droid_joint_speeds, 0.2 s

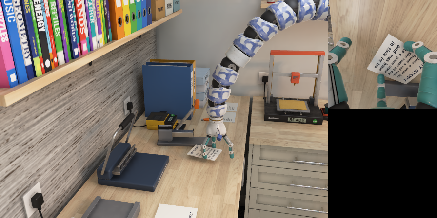R joints 43 34 -36 -14 18 -12 28, 731 -169 43, 0 1 -100, 97 -23 0, 109, tips 0 -75 147, 50 26 146, -51 25 146. Torso joints 834. Camera 579 1130 786, 26 -89 -38, -96 -27 -4

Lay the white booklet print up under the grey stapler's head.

[0.28, -0.04, 0.11, 0.03, -0.28, -0.03, -0.68, 0.34, 0.000, 0.000, 0.000, 0.000, 0.000, 0.000, 0.000, 0.000, 0.000, 0.000]
